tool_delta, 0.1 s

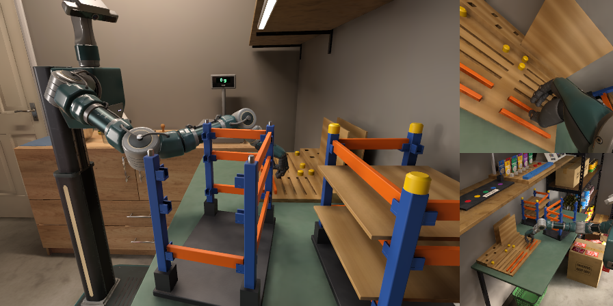R 147 348 819, 2 100 0, 100 -2 -6, 13, tips 15 33 124, 24 61 125, 6 61 125, -10 40 66, -22 39 60. Base. Camera 400, -1 31 95, 100 2 0

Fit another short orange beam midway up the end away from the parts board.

R500500512499499500501t500500500i500500500m500500500r500500499l500500500 B500500500
